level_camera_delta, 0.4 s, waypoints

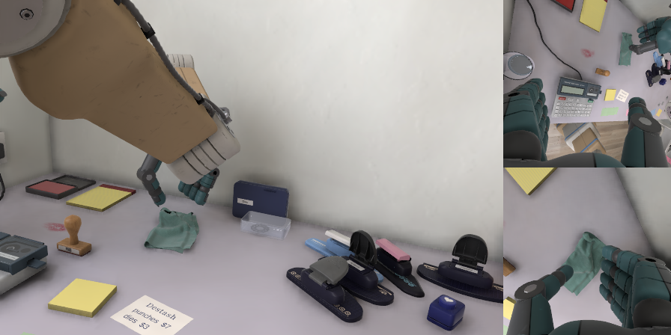R -147 342 894, 2 100 2, 82 -3 57, 53, tips 0 -41 180, 43 38 184, 14 38 184, -14 38 184, -43 38 184. L -529 156 736, 42 90 4, 91 -42 -2, 156, tips 0 97 180, 43 -93 183, 14 -93 183, -14 -93 183, -43 -93 183. Camera 426, 2 29 96, 100 -7 0

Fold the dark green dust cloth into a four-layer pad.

R490485480499556503501t500500500i500500500m500500500r500500500l500500500 L500500500500500500500
